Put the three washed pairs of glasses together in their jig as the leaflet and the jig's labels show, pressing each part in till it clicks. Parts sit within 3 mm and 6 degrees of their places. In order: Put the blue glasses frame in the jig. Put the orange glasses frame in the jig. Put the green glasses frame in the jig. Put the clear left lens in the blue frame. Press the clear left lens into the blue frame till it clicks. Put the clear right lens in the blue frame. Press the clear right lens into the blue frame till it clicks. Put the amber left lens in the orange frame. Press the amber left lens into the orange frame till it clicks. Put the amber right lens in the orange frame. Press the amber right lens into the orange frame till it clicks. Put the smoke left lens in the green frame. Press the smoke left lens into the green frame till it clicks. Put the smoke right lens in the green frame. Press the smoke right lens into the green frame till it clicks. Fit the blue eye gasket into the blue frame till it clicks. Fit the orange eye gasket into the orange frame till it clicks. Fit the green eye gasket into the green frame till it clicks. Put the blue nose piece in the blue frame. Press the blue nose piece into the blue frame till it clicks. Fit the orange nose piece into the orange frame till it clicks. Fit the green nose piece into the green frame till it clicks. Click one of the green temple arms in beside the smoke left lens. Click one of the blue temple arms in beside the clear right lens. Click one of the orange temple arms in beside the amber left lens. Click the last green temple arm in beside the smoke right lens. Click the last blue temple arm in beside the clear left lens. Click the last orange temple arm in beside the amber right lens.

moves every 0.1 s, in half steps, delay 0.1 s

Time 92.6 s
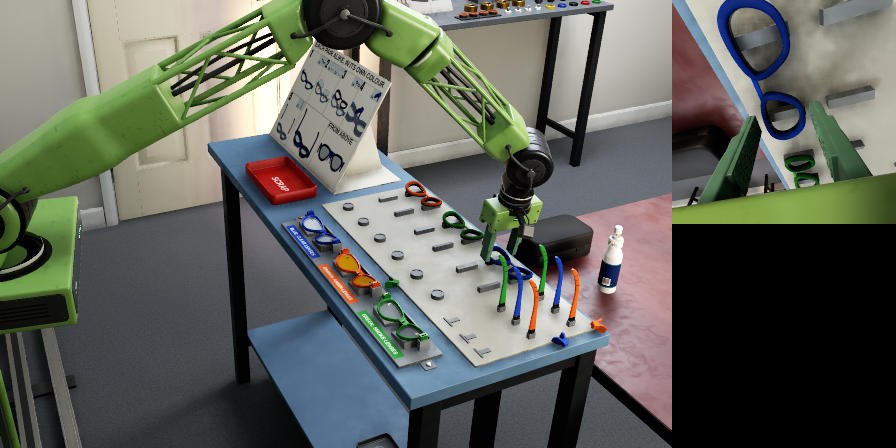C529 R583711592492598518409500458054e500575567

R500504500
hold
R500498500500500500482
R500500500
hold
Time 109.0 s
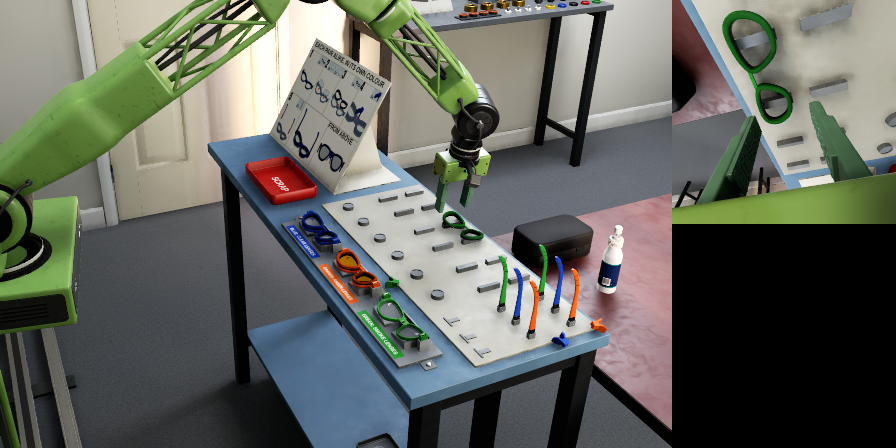C529 R564703629491598517409500458054e488564591

R502516501
R500510500
R500508500
hold
hold
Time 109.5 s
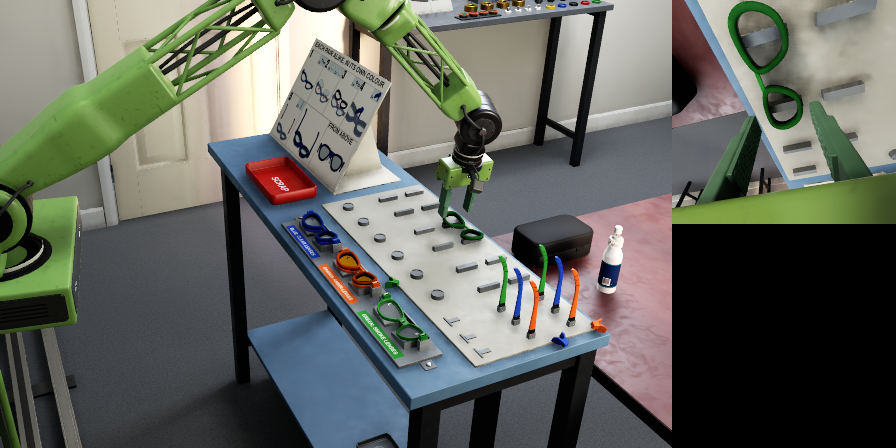C529 R565706629492598517409500457054e489566591

hold
R500516502
R499528504
R499528504
R499518504
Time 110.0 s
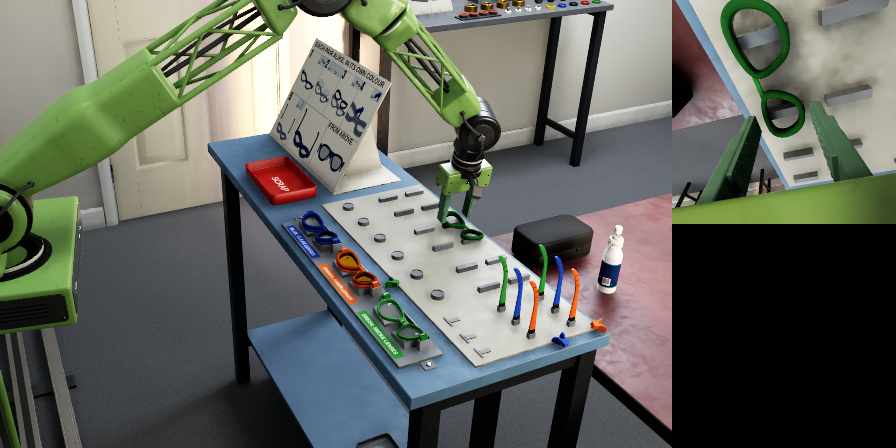C529 R565711630492598517410500457054e490569592

hold
hold
R500498498502500500482
hold
hold
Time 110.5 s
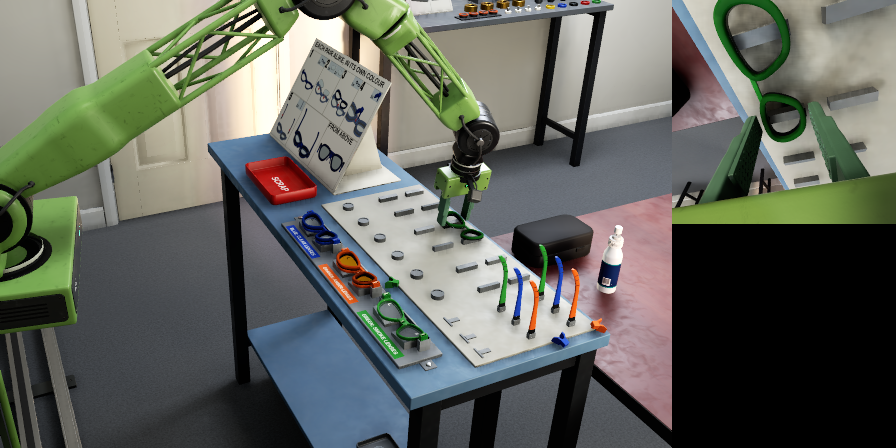C529 R565712630492598518409501458044e491570592

hold
hold
hold
R500486498500500500490
R496472491
R484466469
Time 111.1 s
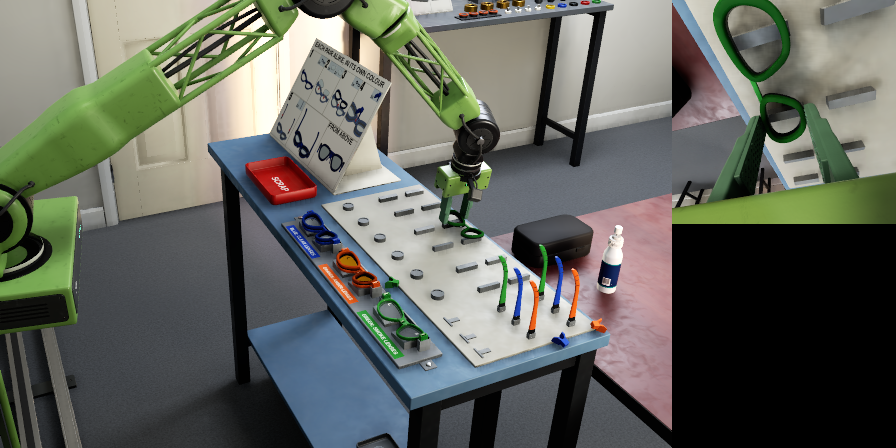C529 R565709629492598518409501458043e490567591

R475472446
R468476426
R462480412
R459486407
R457490408
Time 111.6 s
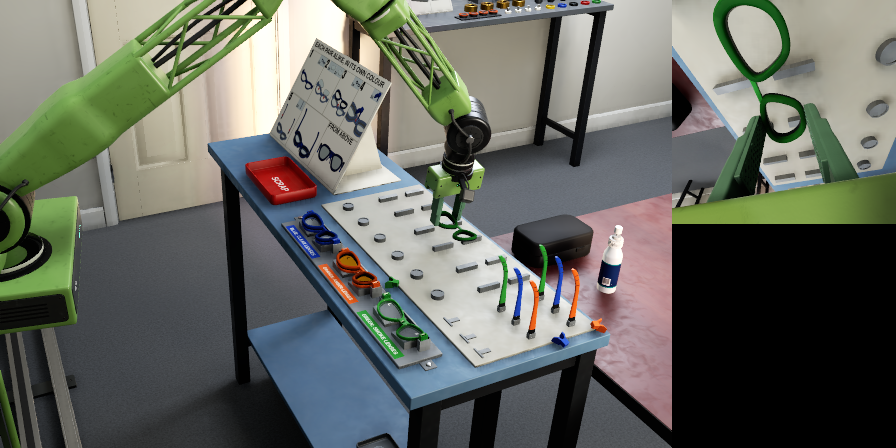C529 R557703612492598518409501458043e486557582

R457490408
R456492406
R457494406
R457496406
R458496405
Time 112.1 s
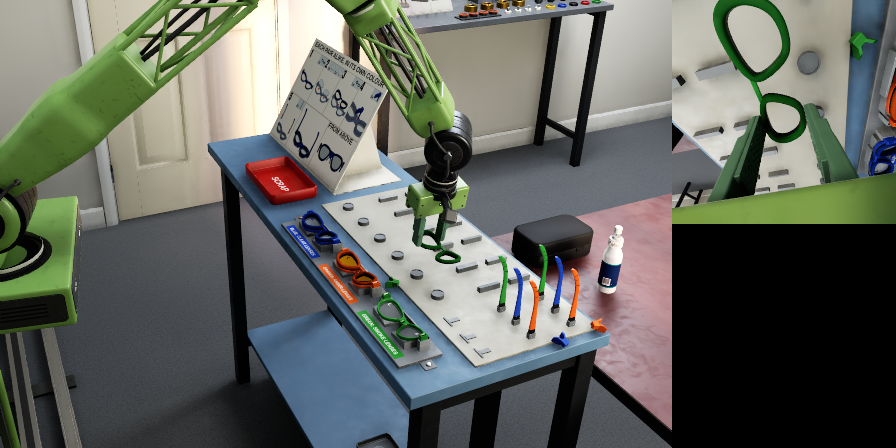C529 R544701584492598519409501458043e480546563

R458496405
R459498407
R457498408
R457500408
R459504409
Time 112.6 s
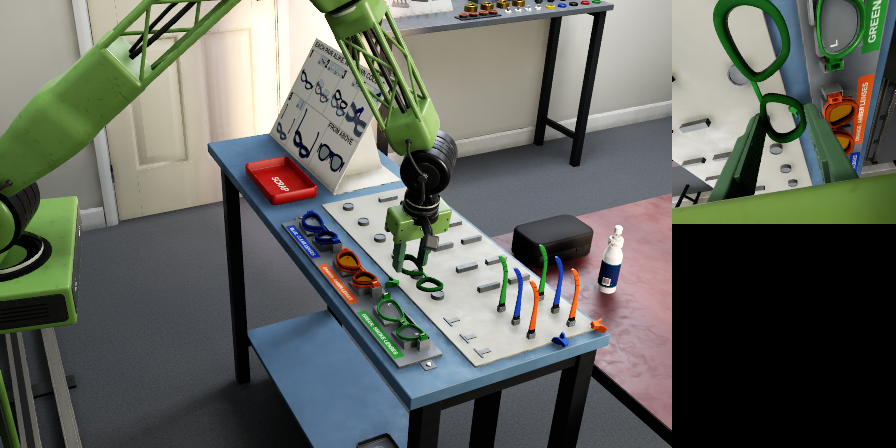C529 R534700561492598519409501458043e477541549

R464506420
R469510433
R478514454
R487516472500502500500
R495516487
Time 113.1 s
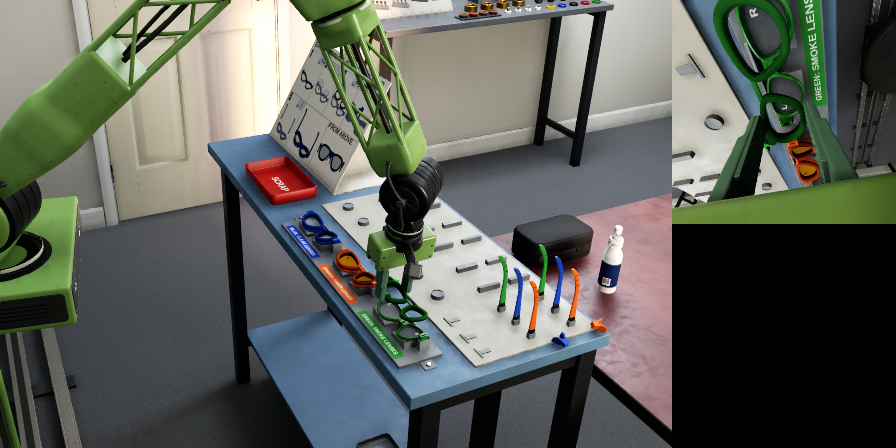C529 R525703543492598519409501458043e476539535

R499516496
R500512500
R500508500
R500504500
hold
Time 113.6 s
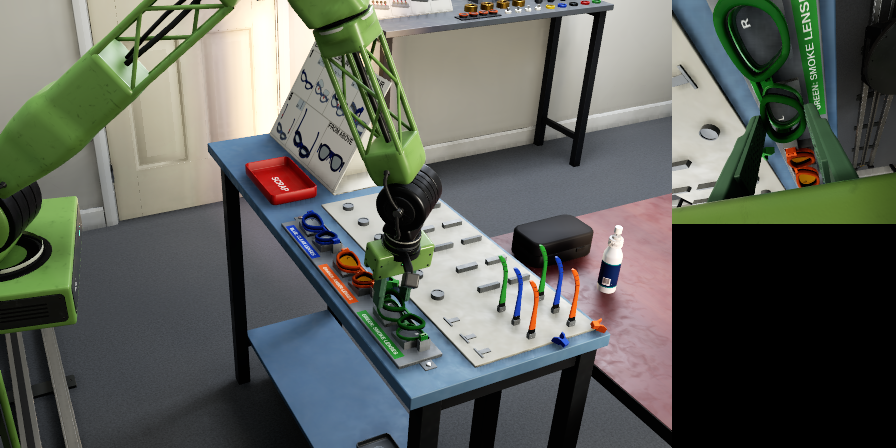C529 R525706542493598519409501458043e477541535

hold
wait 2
R500504500
R498506499
R498510499
R500510500
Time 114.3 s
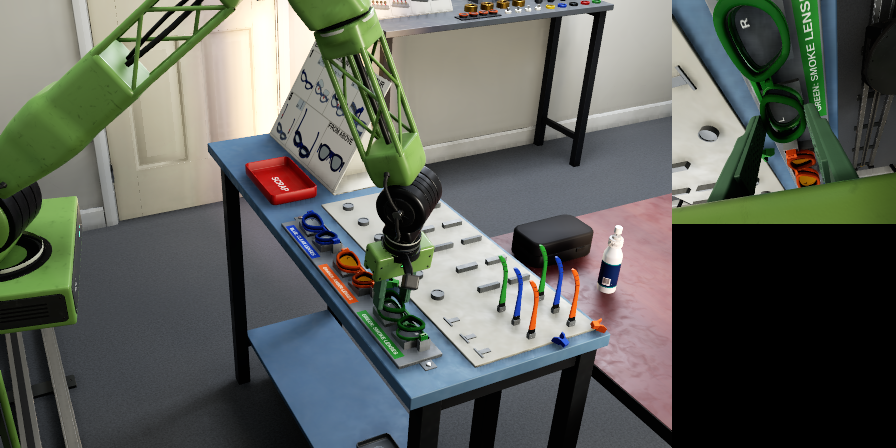C529 R525707542493598519409501458043e478542534

R502512501
R500512500
R500510500
hold
R500502500498500500500
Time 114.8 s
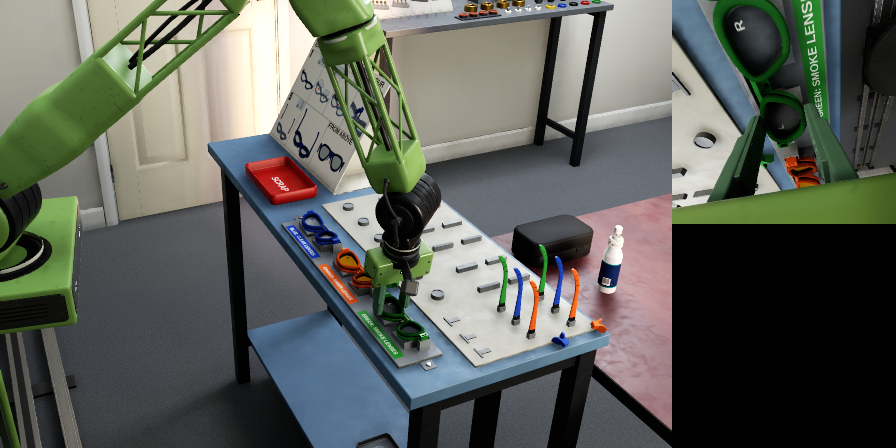C529 R525710542493598519409501458043e479544534

hold
hold
R500502500500500500514
R500502500500500500509
hold
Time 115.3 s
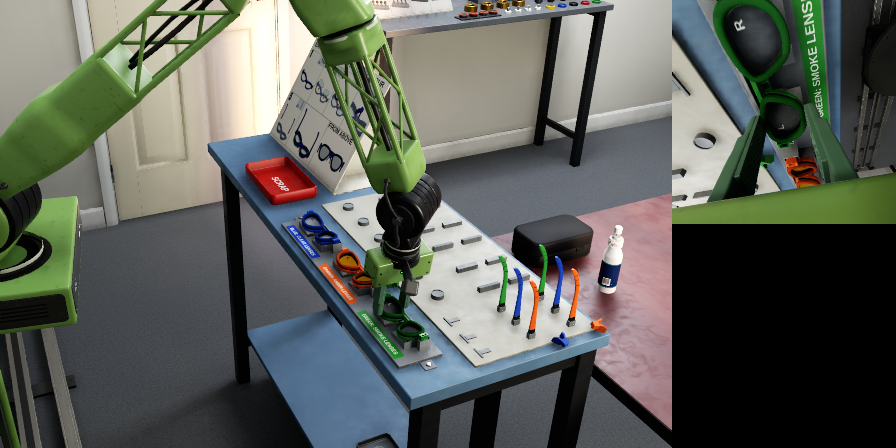C529 R525710542492598518409501458048e480544535

hold
hold
hold
R500486500
R504474501500498500500
R521466501502496500500
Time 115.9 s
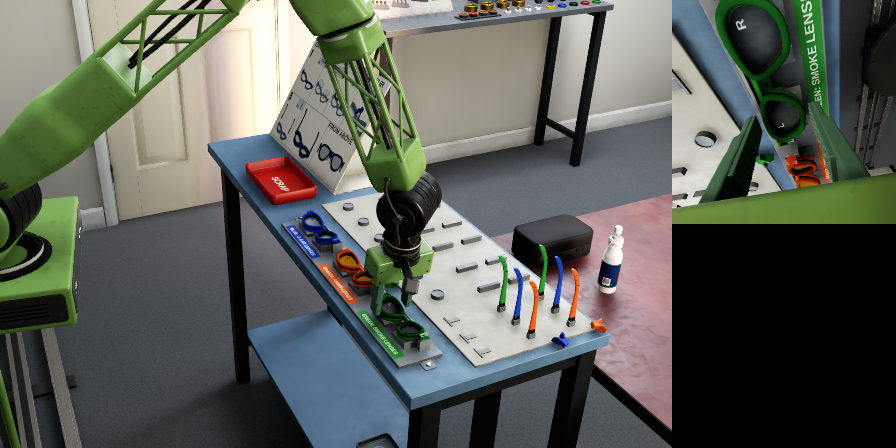C529 R525707542492598518409501458052e478542535

R542470502502496501469
R561480504502494501500
R574490507504492501500
R571498505504494501500
R561500504504494501500
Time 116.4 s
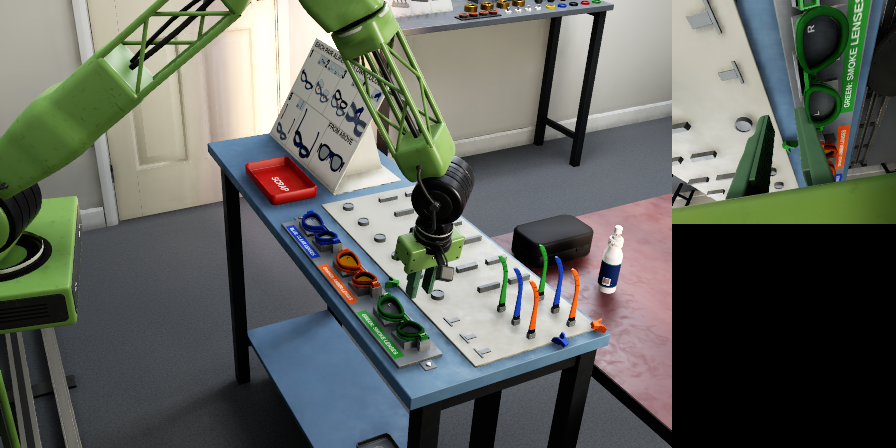C529 R541702543490597521412501453021e481546535

R544500504504494499500
R532502503502496500500
R515498501502498500500
R504500501
hold
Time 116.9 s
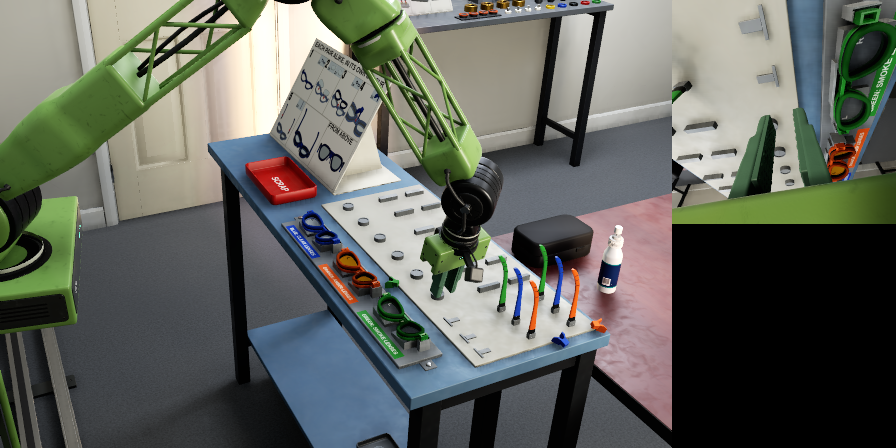C529 R548702544489597522413502450021e484549535

hold
B500500495
B500500482
B500500468
B500500463
B500500471
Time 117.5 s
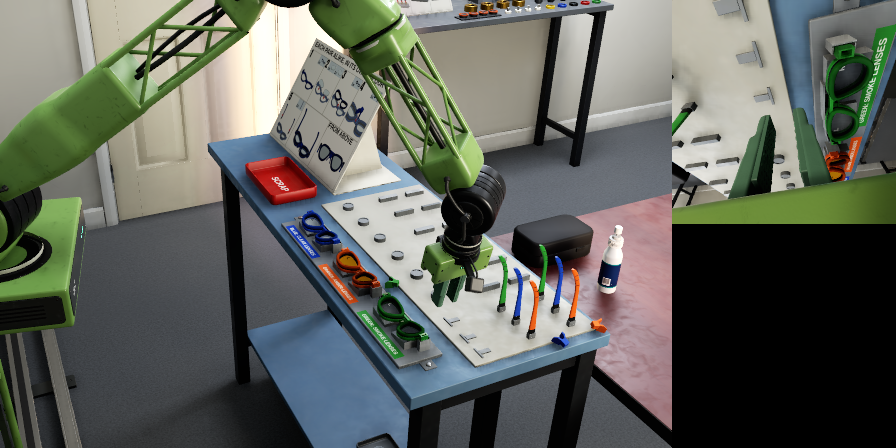C529 R548702530491597523410502456021e483549523

hold
hold
hold
hold
hold
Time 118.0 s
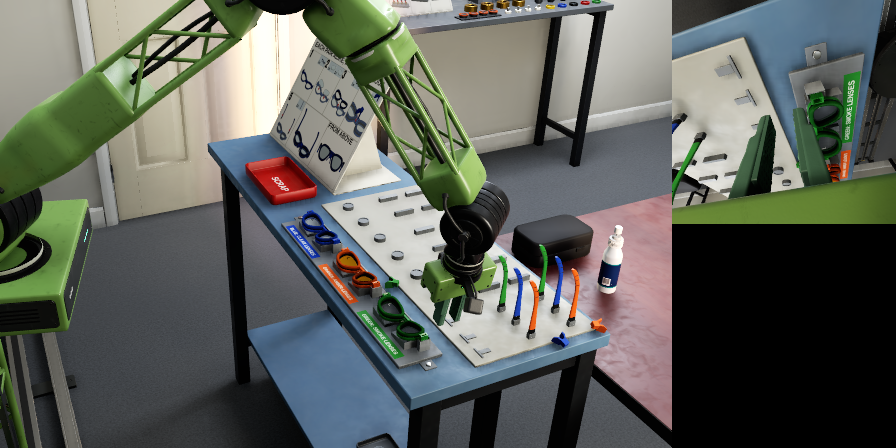C529 R547702523491597523409502459021e483549520

R515500499502498499500
R531500498503494501500
R549500495503492503500
R564498496504492501500
R580498493506490500500
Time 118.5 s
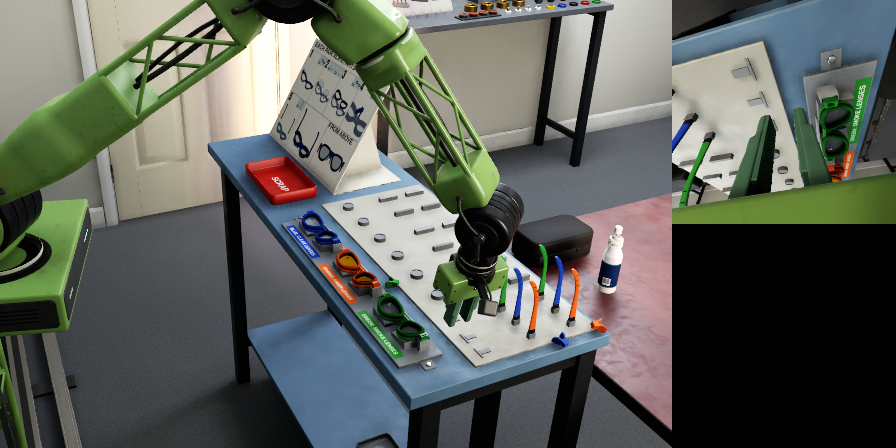C529 R555702522489596525411502455021e487555519

R590500492507490502500
R597500491505490502500
R597498493505488502500
R597500493506488500500
R599502491506490500500
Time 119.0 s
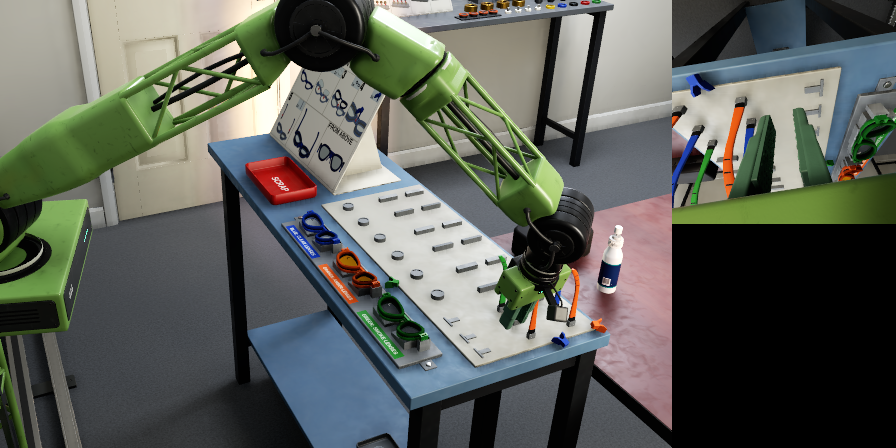C529 R578701520485595528415502447021e497570518

R597500491504492501500
R591504493504494501500
R563516499503496501500
R534528505502498499500
R510532511
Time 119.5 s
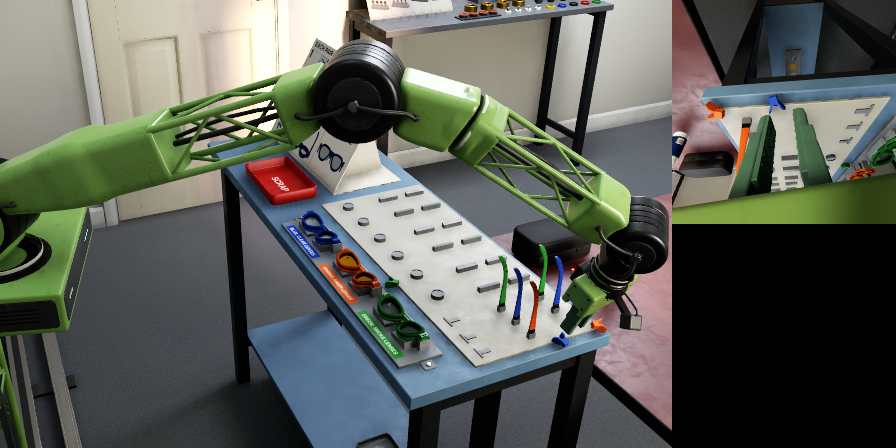C529 R602704518481593531420503441021e510598516

R500530511
R496522508
R496516506
R498512505
R499508504
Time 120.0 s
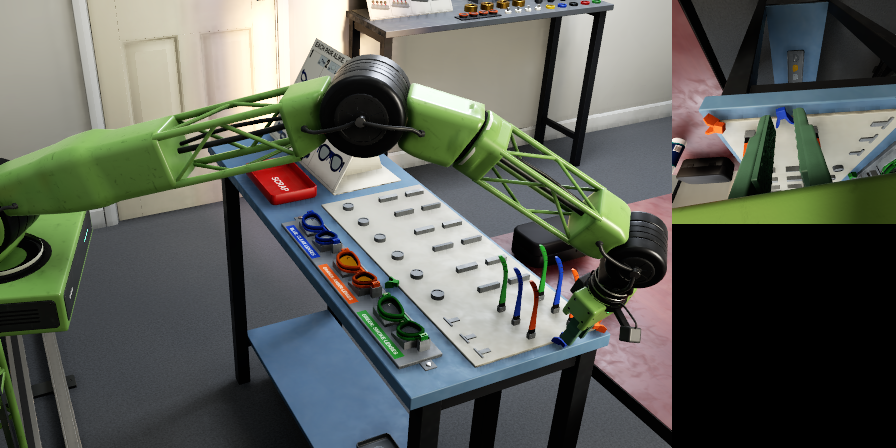C529 R602710520482593532420504441021e511600517

hold
hold
hold
hold
R502514506501500497500
R502528512502500495500
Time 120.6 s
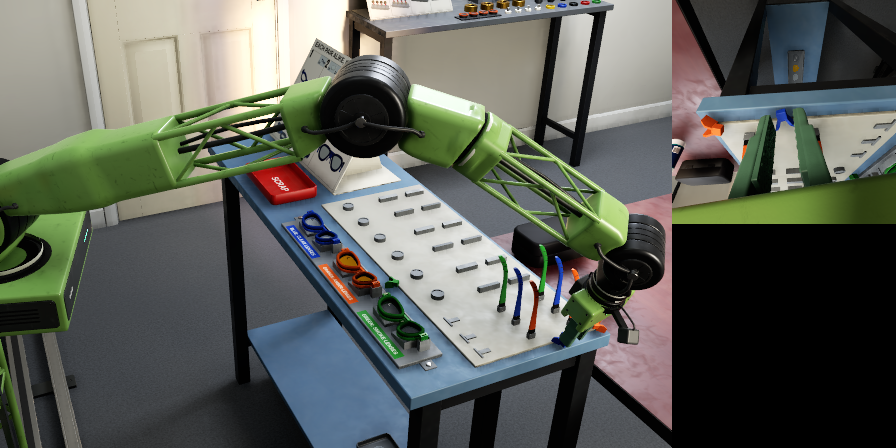C529 R602711521482593532420505441021e511600517

R500530513503500497500
R498518507
R499508503
hold
R500502500500500500486
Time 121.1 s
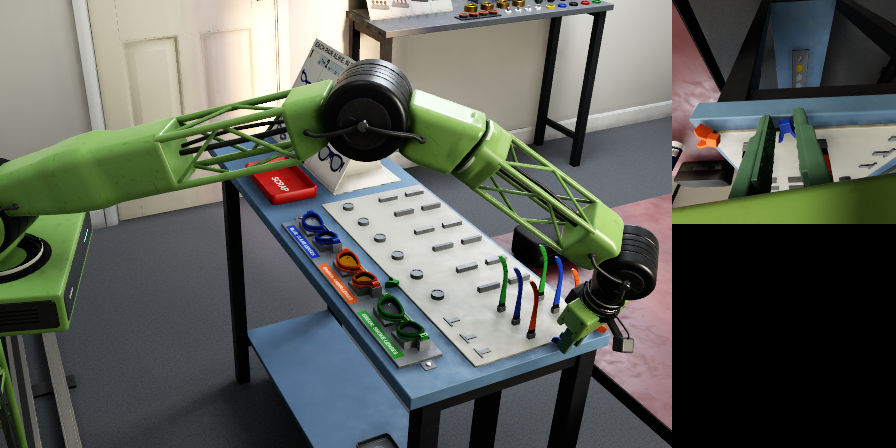C529 R602716523484593533420507441021e512602518

hold
hold
hold
hold
hold
R502484495
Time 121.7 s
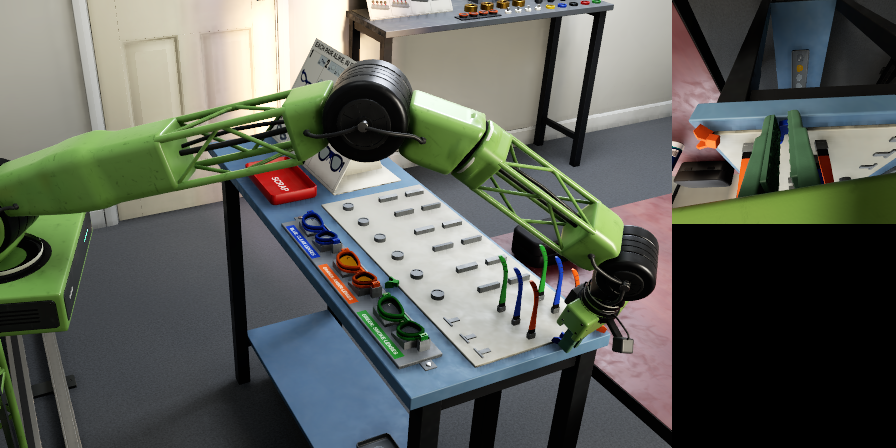C529 R602716523484593533420507441011e512602518

R502466487500498500500
R486452473499494498500
R464450464497488499500
R434458457496486499500
R411478457496484499500
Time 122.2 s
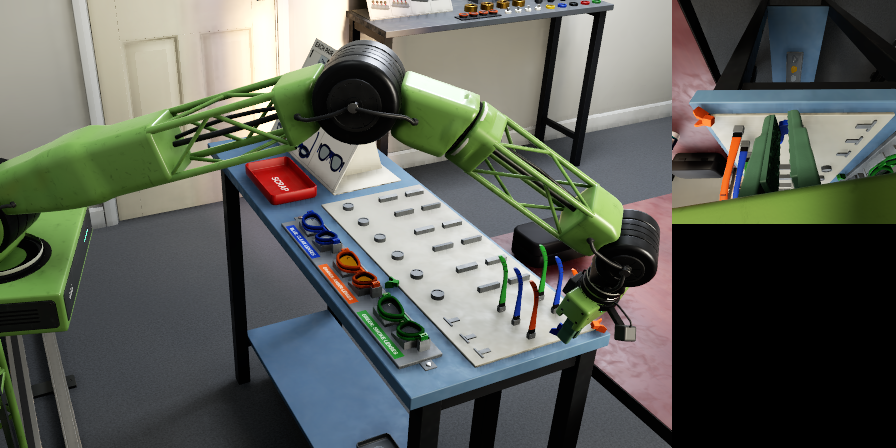C529 R594706516483594530424507435011e506589515

R397490473495480498500
R392494495495480498500
R393496521495478498500
R398498536495476498500
R403498549493476498500
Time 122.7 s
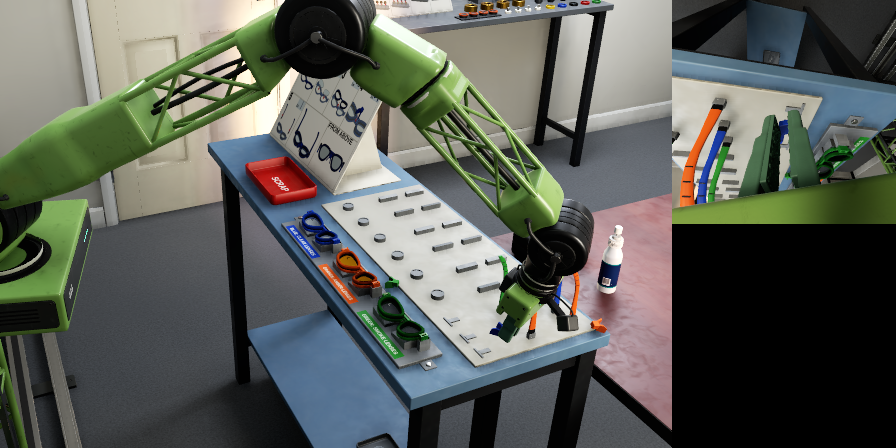C529 R566704516481595523438507422011e494566517

R405498555495476498500
R407496560494474496500
R410496563494474496500
R413496567494474496500
R416498568496472495500
